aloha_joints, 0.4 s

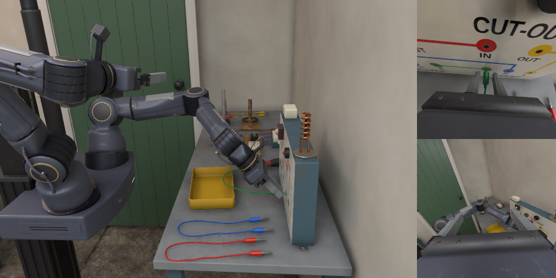R joints -7 -17 -28 109 56 87 86, 329 -205 486, 32 94 -13, 94 -33 -12, 110. L joints 6 84 59 74 54 -66 78, 672 -41 80, 68 -1 -73, -2 -100 0, 28. Torso joints 542. Base. Camera 573 -1003 625, -11 93 -36, 99 9 -5
[0.097, 1.466, 1.033, 1.299, 0.943, -1.160, 1.362, 0.25, -0.117, -0.296, -0.487, 1.910, 0.979, 1.517, 1.506, 1.00, 0.542, 0.000, 0.000, 0.000]

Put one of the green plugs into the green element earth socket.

[0.102, 1.462, 1.032, 1.315, 0.941, -1.165, 1.370, 0.00, -0.117, -0.296, -0.487, 1.909, 0.979, 1.517, 1.506, 1.00, 0.542, 0.000, 0.000, 0.000]
